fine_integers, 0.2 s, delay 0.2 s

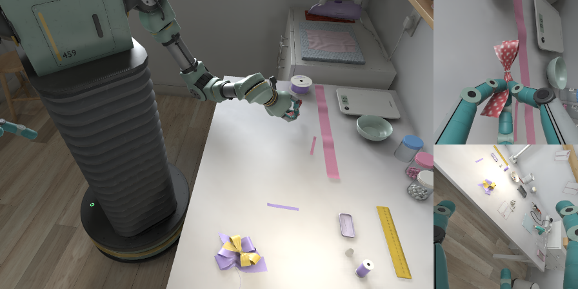R 423 -241 1115, 65 56 -52, 76 -55 35, 142, tips 0 -82 147, 71 41 147, -71 41 147. L 421 553 814, 15 73 -67, 13 66 74, 0, tips 0 9 147, 9 -1 148, -5 -3 148. Camera 903 -124 1469, -57 40 -72, 58 82 -1
42291,-24089,111527,-22065,-14043,-14605,14210,0,-8181,14668,7070,4081,14674,-7070,4080,14674,42113,55312,81432,2698,27788,12400,0,0,879,14705,925,-142,14763,-495,-307,14783

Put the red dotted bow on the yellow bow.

42308,-24066,111514,-22062,-14037,-14601,14210,0,-8180,14669,7067,4079,14675,-7068,4079,14675,42810,54097,83007,2689,27808,12410,4396,0,-2096,12589,-2834,1680,11399,3146,1791,11283
